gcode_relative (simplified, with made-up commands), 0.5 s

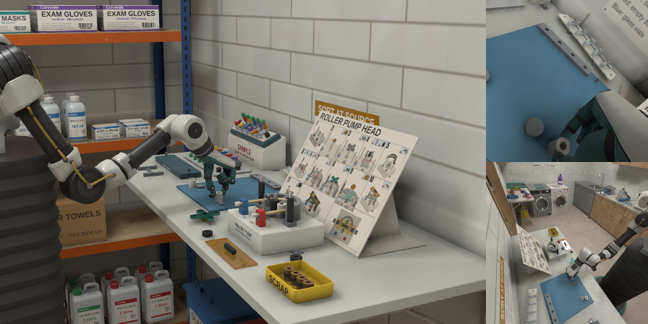R 547 -285 36, 0 0 -100, 100 -4 0, 8, tips 15 29 124, 16 61 125, 7 43 74, -10 40 65, -21 39 59. Base. Camera -451 -1739 554, 58 78 -24, 80 -60 0

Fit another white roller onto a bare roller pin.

G91 G1 X-2.1 Y-14.6 Z34.5 A0.0 B0.0 C0.0 S0.0
M100 (thumb) 0.3 7.8 -2.3
M100 (index) 0.6 -6.0 -2.2
M100 (middle) 0.1 0.2 -4.1
M100 (ring) -0.3 0.5 -5.3
M100 (little) 0.9 0.0 -4.4
